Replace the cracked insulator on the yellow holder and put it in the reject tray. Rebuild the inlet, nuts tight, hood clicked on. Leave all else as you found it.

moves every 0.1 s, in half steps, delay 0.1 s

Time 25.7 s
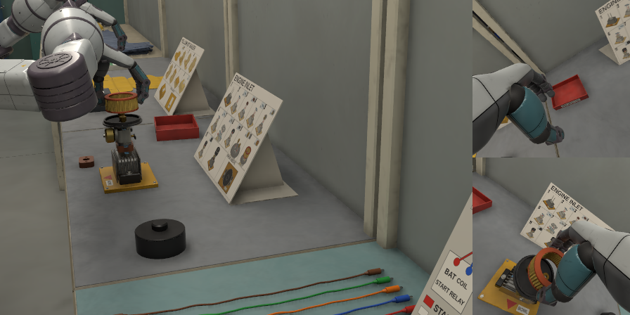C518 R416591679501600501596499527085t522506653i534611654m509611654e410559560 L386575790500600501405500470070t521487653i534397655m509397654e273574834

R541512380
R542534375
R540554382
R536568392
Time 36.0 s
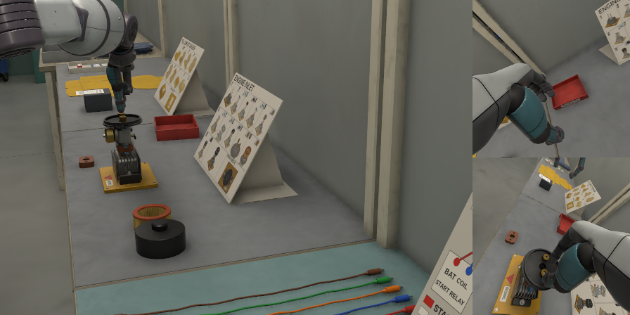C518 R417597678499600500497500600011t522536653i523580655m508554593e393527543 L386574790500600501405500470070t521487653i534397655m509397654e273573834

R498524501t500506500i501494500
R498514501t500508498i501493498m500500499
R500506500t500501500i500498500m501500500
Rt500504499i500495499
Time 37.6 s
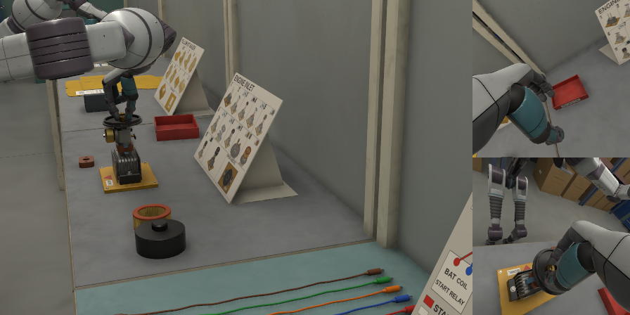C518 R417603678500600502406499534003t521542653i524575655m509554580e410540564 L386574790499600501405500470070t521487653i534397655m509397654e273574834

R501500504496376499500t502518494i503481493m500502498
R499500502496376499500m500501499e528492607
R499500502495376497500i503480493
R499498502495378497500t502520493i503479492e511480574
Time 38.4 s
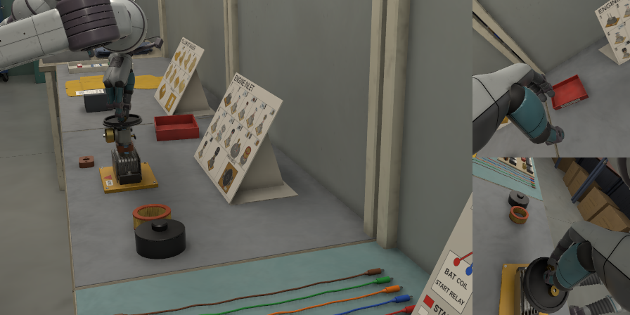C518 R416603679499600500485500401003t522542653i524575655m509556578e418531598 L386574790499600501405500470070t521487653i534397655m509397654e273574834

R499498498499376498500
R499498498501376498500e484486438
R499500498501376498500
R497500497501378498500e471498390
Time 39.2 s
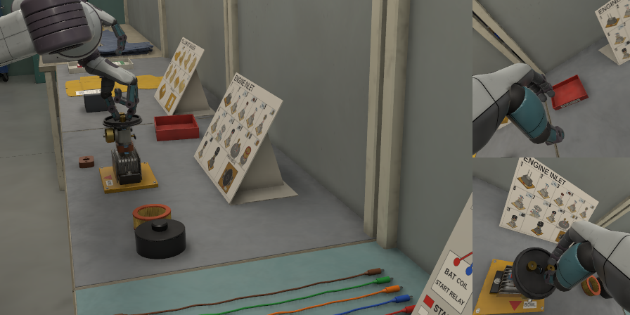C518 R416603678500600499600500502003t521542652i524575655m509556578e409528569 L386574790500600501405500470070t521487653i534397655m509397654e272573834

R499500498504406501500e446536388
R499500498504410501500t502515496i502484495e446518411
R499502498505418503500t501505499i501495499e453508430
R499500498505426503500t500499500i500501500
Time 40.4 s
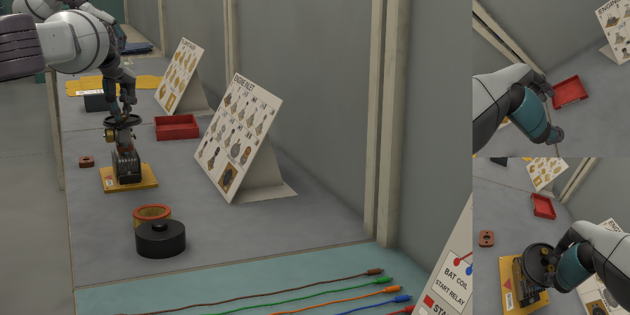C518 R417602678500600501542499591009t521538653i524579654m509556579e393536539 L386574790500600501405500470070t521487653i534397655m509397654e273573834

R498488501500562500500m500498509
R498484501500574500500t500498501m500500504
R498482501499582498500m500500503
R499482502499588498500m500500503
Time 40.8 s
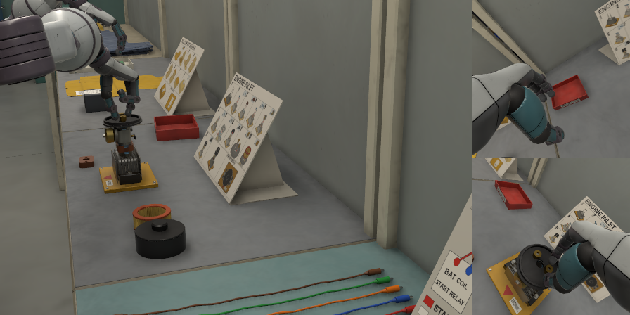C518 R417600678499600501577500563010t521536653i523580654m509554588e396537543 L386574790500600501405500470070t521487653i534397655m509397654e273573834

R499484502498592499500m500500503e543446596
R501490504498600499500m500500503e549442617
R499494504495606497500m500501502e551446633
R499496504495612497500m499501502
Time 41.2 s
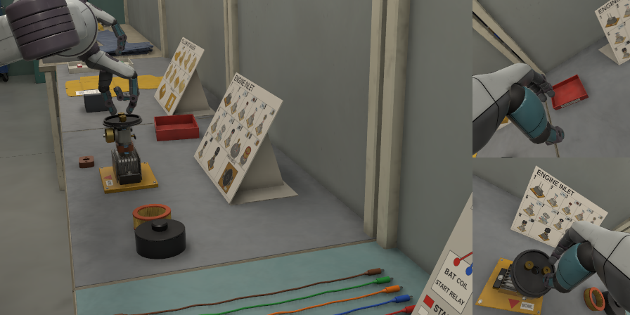C518 R416598678499600503600501499011t521536654i523580654m509554591e405529559 L386574790499600501405500470070t521487653i534397655m509397654e273573834

R499498502495616497500e538462639
R501500502494618500500m500500501e525460628
R501498502494618500500e518474611
R501498504496620499500e515492591
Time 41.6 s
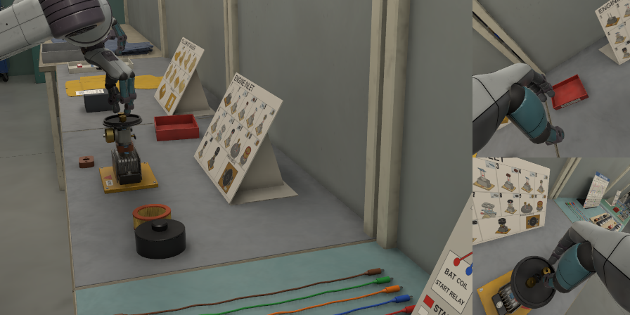C518 R416598678500600502567501426011t521536654i523580654m508554593e412521585 L386574790499600501405500470070t521487653i534397655m509397654e273573834

R503498503496622501500
R502500501496624501500e509506543
R502500499499624502500
R502500499499624502500e501504496
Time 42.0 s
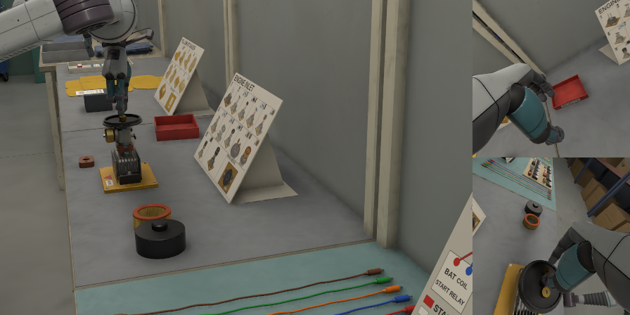C518 R416598679502600500485500401011t521536654i523580654m509554593e415522598 L386574790500600501405500470070t521487653i534397655m509397654e273574834

R504500499499624502500
R502500499500624500500e494506452
R502500499501626502500
R503498497502626501500e481506412
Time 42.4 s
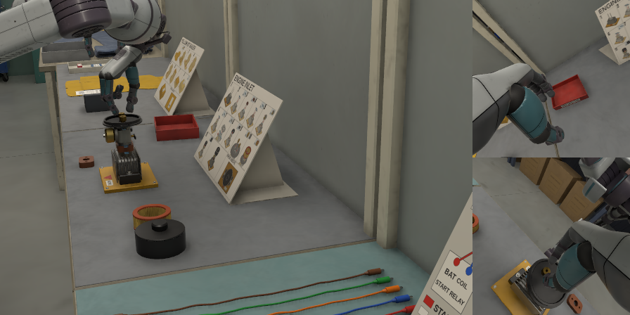C518 R417598679502600499414501450011t521536654i523580654m509554593e415523594 L386574790500600501405500470070t521487653i534397655m509397654e273573834

R503500495502624501500e472500398
R501498496504624501500
R499500498504624501500e451492381
R501506498504624501500
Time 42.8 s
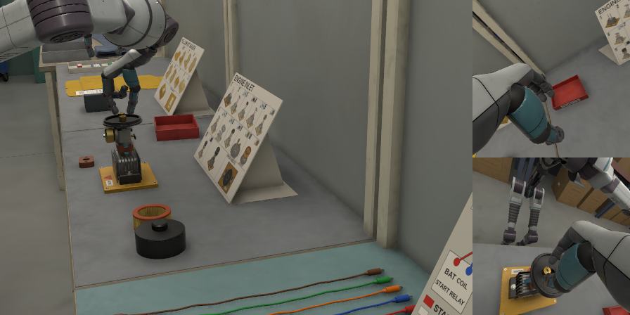C518 R417598679500600498407501536011t521536654i523580654m509554593e409523574 L386574790500600501405500470070t521487653i534397655m509397654e272573834

R499514498504620499500t500502500i499502501e436476397
R499518498504610499500t500506500i500498501e435464418
R498514499506594498500i500496500e440452443
R498514499506584498500i501493500e441428470
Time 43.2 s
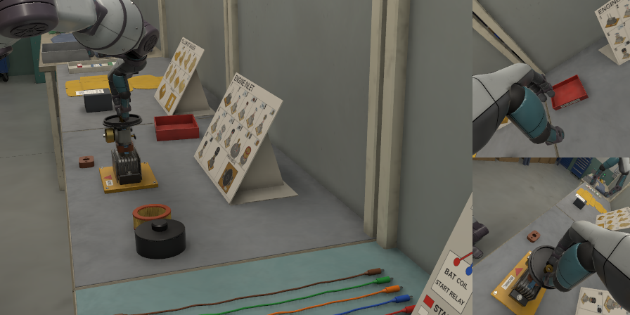C518 R417601678499600498463501593008t521539654i523580655m509554593e397517555 L386574790500600501405500470070t521487653i534397655m509397654e272573834

R498508501504560499500t501504499i501495499m500500499e456436491
R500502500t501509497i501492497m500500497
R502502499501506498500t502512496i502489496m500499496
Ri501491497m500500496
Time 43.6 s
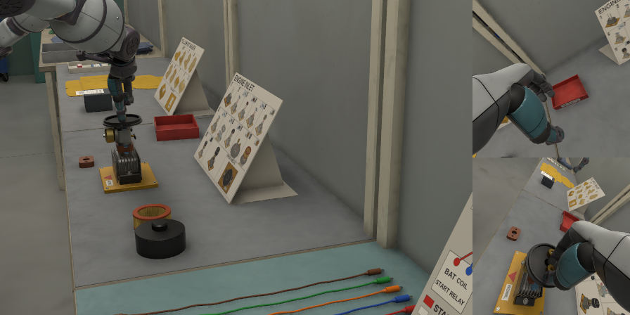C518 R417603678499600500496500600004t521541653i524576654m509554591e389506552 L385574790500600501405500470070t521487653i534397655m509397654e273573834

Rt502514496i502488497m500500496
Rt501513496m500500496
R500500500500478500500m500500496
R500500500500448500500m500500496
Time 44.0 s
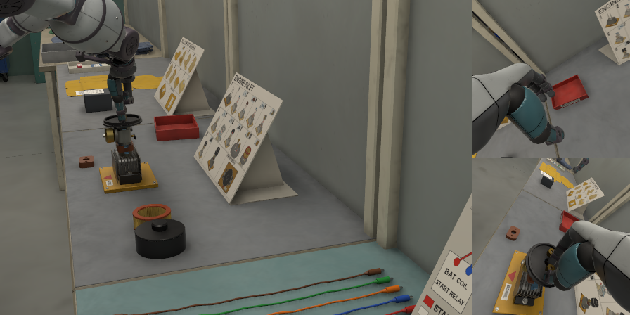C518 R417602678500600500495500600003t521542653i524576655m509554586e389506552 L385574790500600501405500470070t521487653i534397655m509397654e273573834

R502502501501428502500
R502502501501414502500i502488496m500500496
R502500501498398501500e561544569
R501500504498386501500
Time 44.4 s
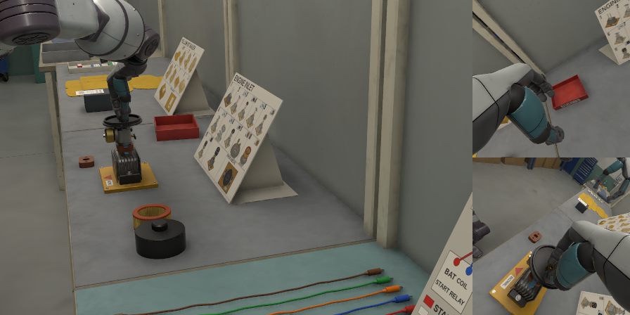C518 R417603678500600501443499582002t521543653i524577655m509554581e398520554 L386574790500600501405500470070t521487653i534397655m509397654e273573834

R501500504498380501500i502486496m500501498
R501500504497378503500e554510620
R499500504496376501500
R497500505496376499500
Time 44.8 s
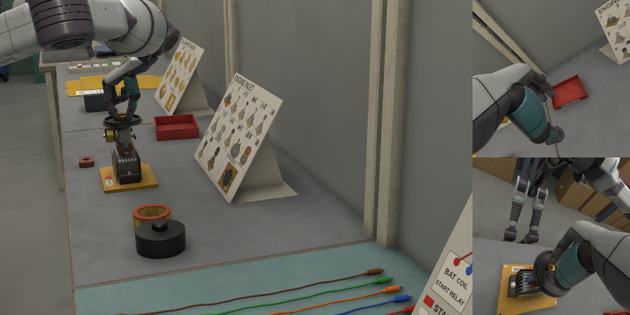C518 R417603678499600501401499510003t521543653i524577655m509555579e410526574 L386574790499600501405500470070t521487653i534397655m509397654e273573834

R497500503496376499500e523490604
R496500501496376499500
R496500501495374497500
R498500501497376497500e502484549
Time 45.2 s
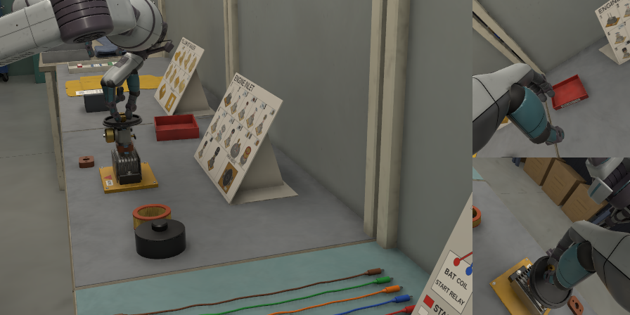C518 R417603679499600501430500429003t521542653i524576655m509555579e416526593 L386574790499600501405500470070t521487653i534397655m509397654e273574834

R498500501497376497500
R498498499499376496500e495484505
R498500499499376498500
R497500497499376498500e489488457
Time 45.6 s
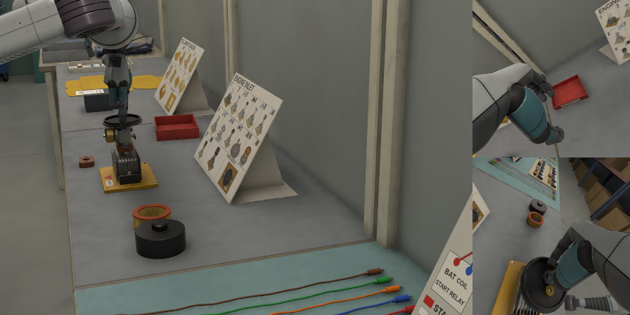C518 R416603679499600500512501401003t521542653i524576655m509555579e416524599 L386574790500600501405500470070t521487653i534397655m509397654e273573834

R497500497499376498500e483488436
R497500497501376498500e477492411
R499500496503378497500
R499500496504382499500e463516371
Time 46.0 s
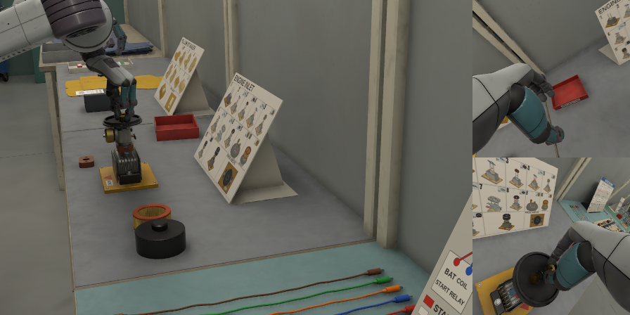C518 R416603679500600499585500447003t522542653i524576655m509555579e413522586 L386574790500600501405500470070t521487653i534397655m509397654e272573834

R499500496504388499500
R499500498504392499500e450540364
R499502498504398501500
R499502498504406501500e447536392
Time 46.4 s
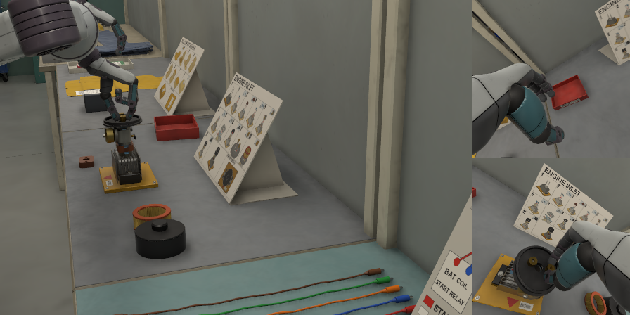C518 R416602678500600499597500524003t522542653i524576655m509555579e405527561 L386574790500600501405500470070t521487653i534397655m509397654e272573834

R501502498504412501500t501509498i501492498e448518412
R499502498504420501500t500502500i500498500e456510433
R502502499505428503500t500499500i500501500
R502502499503432503500
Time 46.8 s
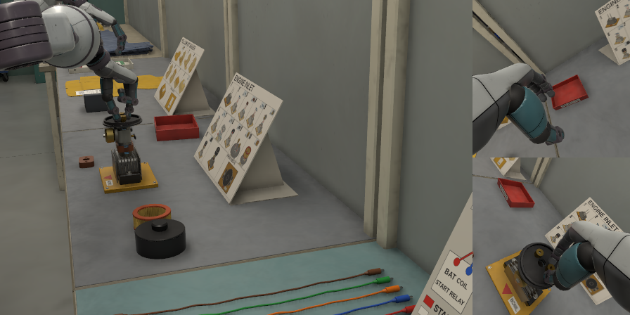C518 R416602678501600499566500575004t522542653i524577655m509555579e396531544 L385574790500600501405500470070t521487653i534397655m509397654e272573834

R502500499502448501500t499499499i500500499e489512482
R502500501502474501500t500499500
Rt500497500i500502500
R498500501502500501500t500497500i500502500
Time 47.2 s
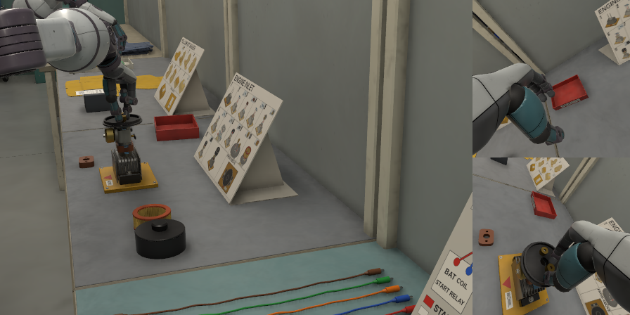C518 R417603678500600500541500591007t522540653i524578655m509555579e393534540 L386574790500600501405500470070t521487653i534397655m509397654e273574834

hold
R500500500t500498500m500499506
R500496500500518500500m500500507e504510501
R500492500498546501500m500499507e512520507 Le502502499
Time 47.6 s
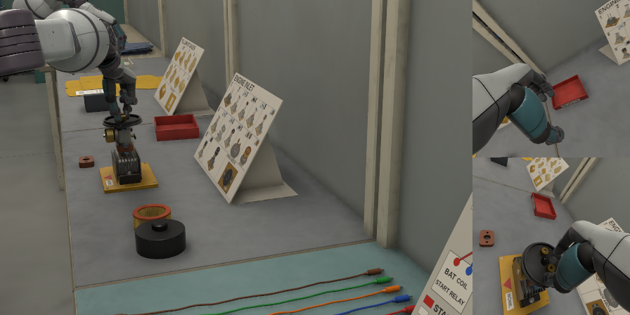C518 R417602678500600501542499591009t522538653i524580655m509554582e393534540 L386574790500600501405500470070t521487653i534397655m509397654e273574834

R498488501500564500500
R498486501500572500500m500499504
R499480502499580498500m500499504
R499482502498588499500m500500503e538450577
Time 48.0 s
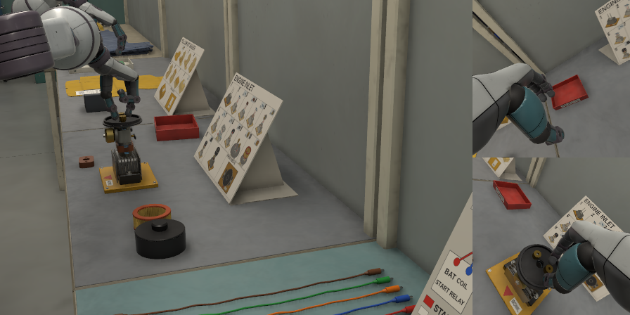C518 R417600678499600502578500562010t522537653i524580655m509553588e396536543 L386574790500600501405500470070t521487653i534397655m509397654e273574834

R499486502498594499500m500500503e543438601
R499492502497602497500m500501502e548438620
R499496502495608497500e548444638
R501498504496612499500m499501501
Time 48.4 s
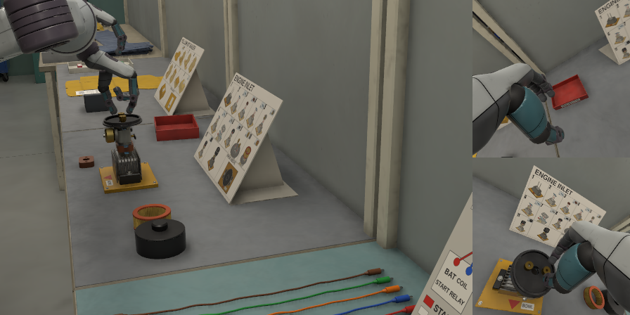C518 R416598678500600503600500497010t522537653i524580655m509554592e404525560 L386574790499600501405500470070t521487653i534397655m509397654e273574834

R501498504496614499500t500499500e537470637
R499500502494608500500e535498619
R501498502494600500500
R501502502496602501500
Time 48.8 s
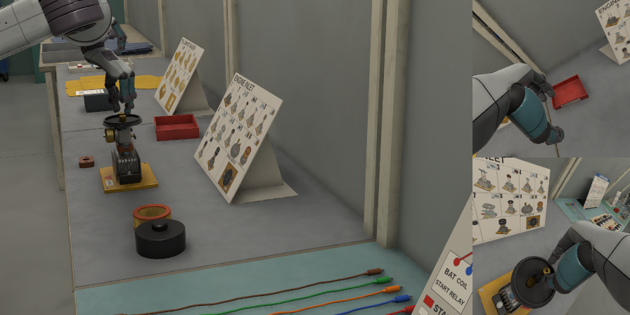C518 R416597679501600502568501427011t522536653i524580655m508554593e412521585 L386574790499600501405500470070t521487653i534397655m509397654e273574834

R502500501496612501500e513500565
R501500502496620501500e507496550
R501498502496624501500
R501500502496624501500e503508505
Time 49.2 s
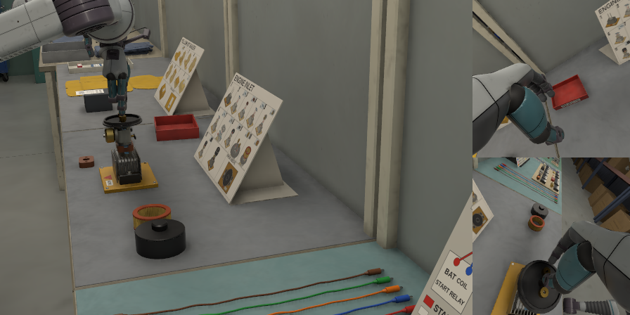C518 R416597679502600501494501400011t522536653i524580655m508554593e415522597 L386574790499600501405500470070t521487653i534397655m509397654e273574834

R504500499499624502500
R504500499501624502500e496506460
R503502497501624502500
R501498498502624501500e483502420
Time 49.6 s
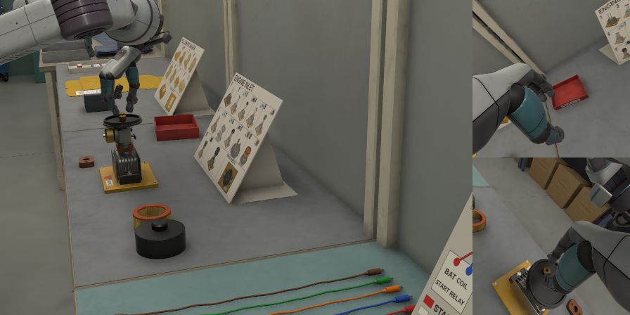C518 R417598679501600499418500442011t522536653i524580655m508554593e415524594 L386574790500600501405500470070t521487653i534397655m509397654e273574834

R501500498502626501500
R501498498502626501500e463494390
R501500496502624501500
R499502498504624501500
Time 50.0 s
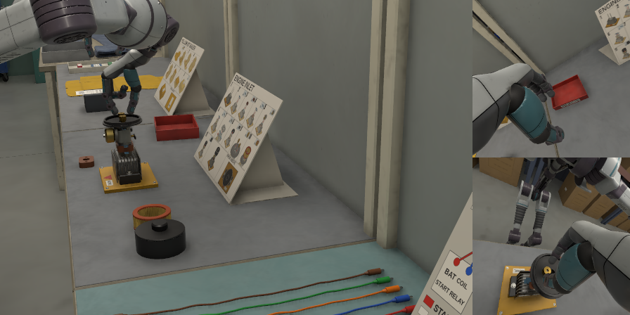C518 R417598679500600498404501528011t522536653i524580655m508554593e410523576 L386574790500600501405500470070t521487653i534397655m509397654e273574834

R499512498504622499500e438484388
R499516498504614499500t500502500i500498500e435468407
R498516499506600498500t500504500i500496500e439458431
R498514499506588498500e441442457
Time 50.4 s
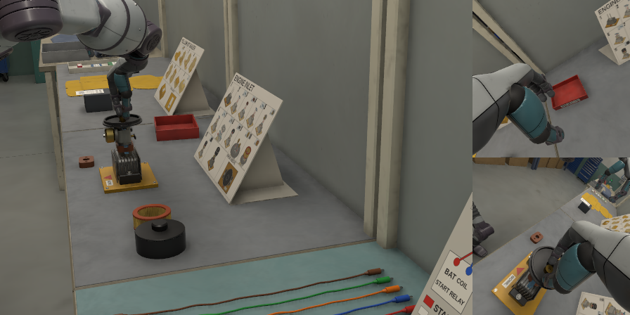C518 R417601678499600498457501590010t522537653i524579655m508554593e399519556 L386574790500600501405500470070t521487653i534397655m509397654e273574834

R498510499504570499500t500503500i500496500e450432482
R500506500504540499500t500499500i500499500e469456493
R500502500t500503499i500495498m500500499
Rt500508498i501491497m501499496
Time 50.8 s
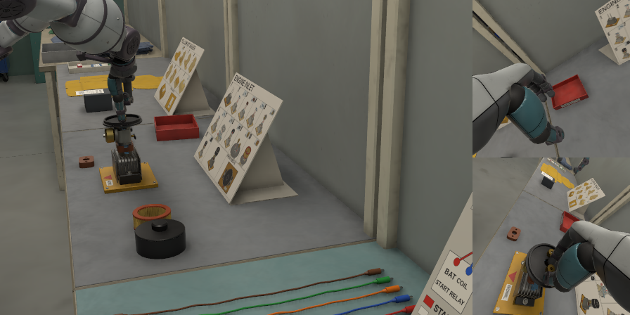C518 R417603678498600500497500600006t522539653i524577655m508554593e390507552 L385574790500600501405500470070t521487653i534397655m509397654e273574834

Rt501510497i502490497
R500500500499488498500t501509497i502489497m500500496
R500500500499460498500t501510497i502488496m500500496
R502500499500436500500m500500496
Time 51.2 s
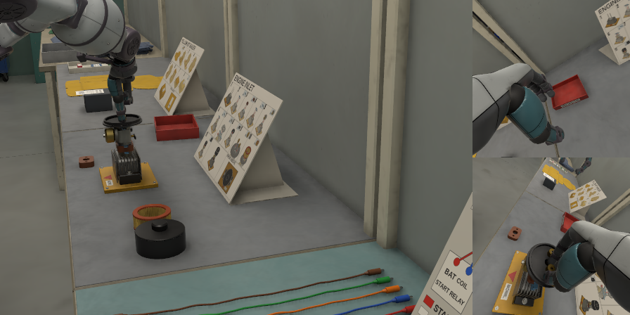C518 R417603678500600500490500600003t522541652i524575654m509554588e390508551 L385574790500600501405500470070t521487653i534397655m509397654e273574834

R504500499501422502500m500500496
R504500501499404502500m500500496
R503500503498388501500e566538586
R503500503498380501500t500509498i502487497m500500496
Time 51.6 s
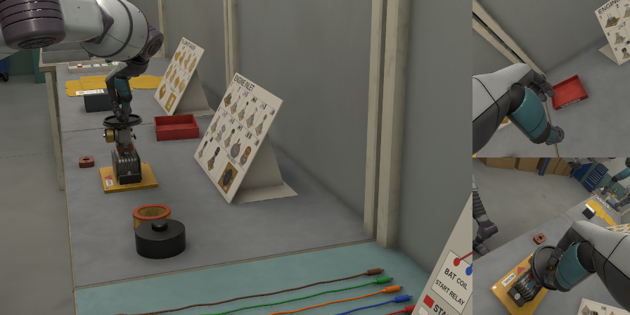C518 R417603678500600500434500575002t523542652i524576654m509554583e400523556 L386574790500600501405500470070t521487653i534397655m509397654e273574834

R501500504498378501500e558514619
R501500504496376501500
R501500504496376501500m500502499e537496620
R499500504496376501500
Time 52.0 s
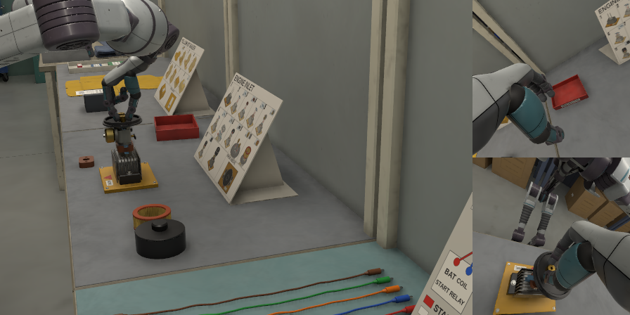C518 R417603678500600501400500496003t523542653i524575655m509554580e412527577 L386574790499600501405500470070t521487653i534397655m509397654e273574834

R499500504496376499500
R499500502495376497500e512488578
R497500503497376497500
R497500503497374497500e501486537
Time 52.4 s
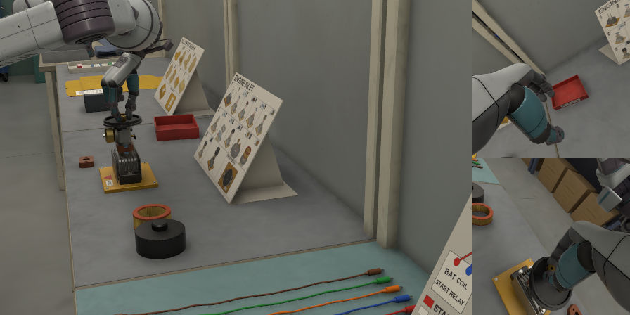C518 R417603679500600501440500420004t522542653i524575655m509556579e416527595 L386574790499600501405500470070t521487653i534397655m509397654e273574834

R496500501498374499500e498486515
R496500501498376499500
R498500499499376498500e490486470
R498500499501376498500
